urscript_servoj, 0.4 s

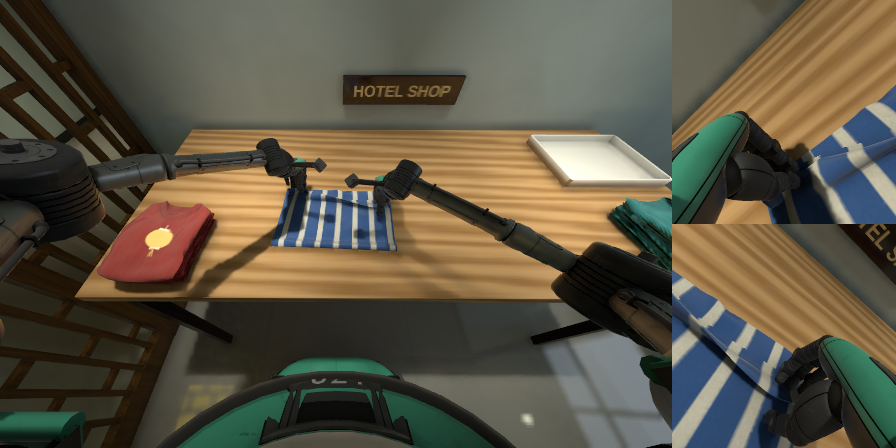R joints 52 36 -64 94 25 -69 60, 561 -126 821, 0 0 -100, 100 -7 0, 31, tips 15 24 124, 21 69 126, 4 70 125, -13 70 121, -28 72 109. L joints 85 29 -106 74 51 -42 60, 633 110 825, 2 -1 -100, -99 13 -2, 0, tips 16 -37 127, 22 -50 125, 4 -51 127, -13 -47 121, -28 -49 109. Torso joints 278. Base. Head 0 48. Camera 117 0 1324, 60 0 -80, 0 -100 0
servoj([0.9039, 0.6248, -1.1197, 1.6410, 0.4317, -1.2092, 1.0538]) # right
rq_move(173) # right
set_thumb([0.015, 0.024, 0.124]) # right
set_index([0.021, 0.069, 0.126]) # right
set_middle([0.004, 0.070, 0.125]) # right
set_ring([-0.013, 0.070, 0.121]) # right
set_little([-0.028, 0.072, 0.109]) # right
servoj([1.4842, 0.5140, -1.8467, 1.2963, 0.8968, -0.7315, 1.0537]) # left
rq_move(255) # left
set_thumb([0.016, -0.037, 0.127]) # left
set_index([0.022, -0.050, 0.125]) # left
set_middle([0.004, -0.051, 0.127]) # left
set_ring([-0.013, -0.047, 0.121]) # left
set_little([-0.028, -0.049, 0.109]) # left
set_torso([0.278])
set_base([0.000, 0.000, 0.0000])
set_head([0.0005, 0.8388])

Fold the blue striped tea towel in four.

servoj([0.8986, 0.6235, -1.1216, 1.6371, 0.4259, -1.2031, 1.0564]) # right
set_thumb([0.015, 0.025, 0.125]) # right
set_index([0.021, 0.070, 0.126]) # right
set_middle([0.004, 0.070, 0.126]) # right
set_ring([-0.012, 0.070, 0.121]) # right
set_little([-0.028, 0.071, 0.109]) # right
servoj([1.4838, 0.5143, -1.8467, 1.2966, 0.8951, -0.7314, 1.0554]) # left
set_thumb([0.018, -0.066, 0.115]) # left
set_index([0.020, -0.037, 0.120]) # left
set_middle([0.004, -0.043, 0.122]) # left
set_ring([-0.013, -0.048, 0.122]) # left
set_base([0.000, 0.000, -0.0002])
